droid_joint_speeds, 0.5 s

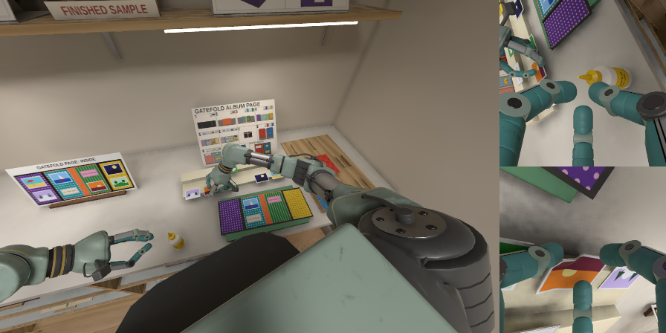R joints 48 29 -61 81 93 -79 -16, 544 -89 35, 10 46 -88, 19 86 47, 35, tips 0 -27 145, 22 12 144, -21 12 144. L joints 61 68 -84 126 108 -43 31, 374 154 178, 10 -74 -67, -90 21 -37, 14, tips 0 15 147, 13 -7 147, -14 -7 147. Torso joints 493. Base. Head -29 49. Camera 95 -36 685, 58 -32 -75, -48 -88 0

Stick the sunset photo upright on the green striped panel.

[0.01, 0.01, 0.00, 0.00, 0.02, -0.01, 0.00, 0.80, 0.000, 0.005, 0.001, -0.004, -0.002, 0.000, 0.006, -0.003, 0.000, 0.00, 0.00, 0.00, 0.00, 0.00, 0.00, 0.00, 0.90, 0.000, 0.000, 0.000, 0.000, 0.000, 0.000, 0.000, 0.000, 0.000, 0.000, 0.000, 0.000, 0.000, 0.00, 0.00]
